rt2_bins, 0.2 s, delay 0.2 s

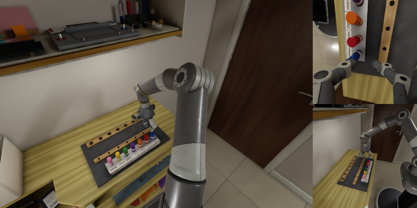R 554 -195 115, -17 -1 -99, 98 7 -17, 35, tips 0 -30 174, 30 122 159, 0 28 179, -30 124 157. Base. Camera 8 111 842, 64 -42 -64, -56 -83 0

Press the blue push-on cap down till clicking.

0 128 128 130 128 128 128 172 128 120 129 128 127 129 128 135 127 128 128 128 128 128 128
